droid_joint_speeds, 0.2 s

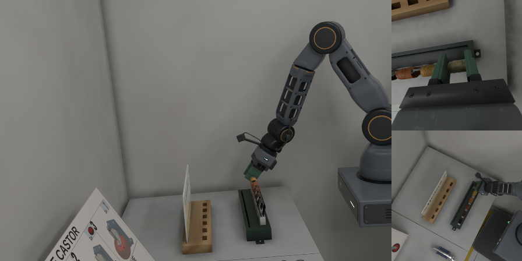R joints 19 23 134 130 19 28, 474 -95 99, 60 5 -80, 9 -100 1, 30. Torso joints 559. Camera 451 1373 602, 13 -97 -22, -99 -11 -10

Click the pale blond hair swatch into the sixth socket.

[-0.01, 0.00, -0.01, 0.00, -0.01, 0.01, 1.00, 0.003]
